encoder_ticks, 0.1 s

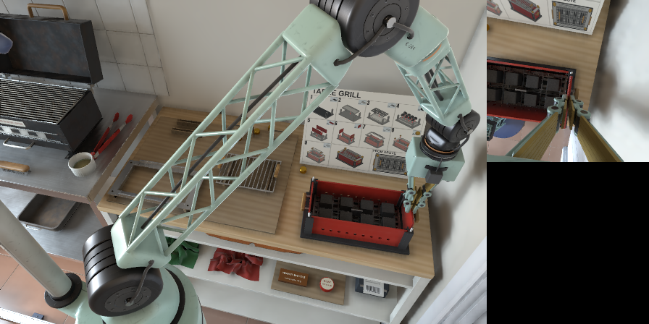R joints 43 44 97 0 39 -54, 623 -554 138, 0 0 -100, 20 -98 0, 4. Torso joints 153. Base. Camera -176 -402 1054, 61 32 -72, 41 -91 -5
2537,2550,3157,2045,2487,1430,4,153,0,0,2048

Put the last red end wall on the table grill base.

2538,2560,3164,2048,2467,1427,0,153,0,0,2048
